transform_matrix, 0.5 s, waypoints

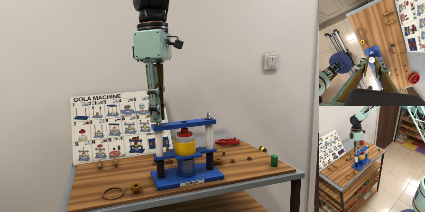R 796 -22 1119, 0 0 -100, 75 -66 0, 24. Base. Camera 144 268 1270, 90 -41 -18, -42 -90 -6
matrix: 0.657 0.754 0.001 0.796 0.754 -0.657 0.002 -0.022 0.002 0.000 -1.000 1.119; gripper: 0.024
base: 0.000 0.000 0.000

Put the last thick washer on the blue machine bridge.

matrix: 0.657 0.753 0.001 0.797 0.753 -0.657 0.002 -0.022 0.002 -0.001 -1.000 1.106; gripper: 0.014
